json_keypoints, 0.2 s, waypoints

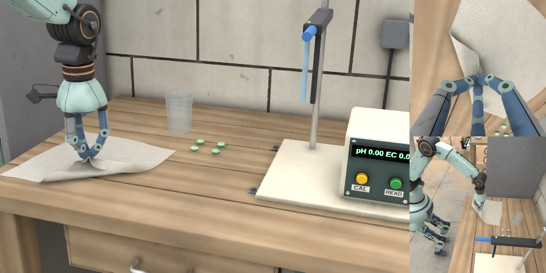R 513 -84 48, 1 0 -100, 99 -13 1, 0, tips 0 -8 147, 7 4 147, -7 5 148. Camera -298 -609 463, 88 30 -38, 32 -95 0
{"arm": {"points": [511.5, -84.1, 168.4, 502.5, -82.9, 48.3, 522.7, -85.5, 48.5], "thumb": [0.0, -7.6, 146.9], "index": [7.2, 4.4, 147.3], "middle": [-7.1, 4.7, 147.7]}}

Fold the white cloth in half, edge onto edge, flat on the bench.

{"arm": {"points": [535.2, -77.0, 169.9, 510.8, -69.3, 49.7, 561.8, -84.2, 50.1], "thumb": [0.0, 17.5, 129.6], "index": [-24.2, -13.7, 120.5], "middle": [24.4, -14.2, 120.0]}}
